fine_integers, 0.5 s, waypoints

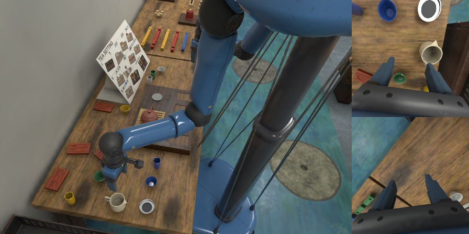R 508 -301 117, 0 0 -100, 0 100 0, 64. L 179 527 111, 0 -1 -100, -43 90 -1, 70. Base. Camera -265 762 985, 44 -52 -73, -71 -70 8
50848,-30095,11694,67,-31379,-75,6407,17912,52673,11119,6929,-30623,182,6999,0,0,0

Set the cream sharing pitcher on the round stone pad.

50851,-30090,11696,67,-31379,-61,6407,13765,56728,9953,7688,-30425,20,6999,6,-1,0
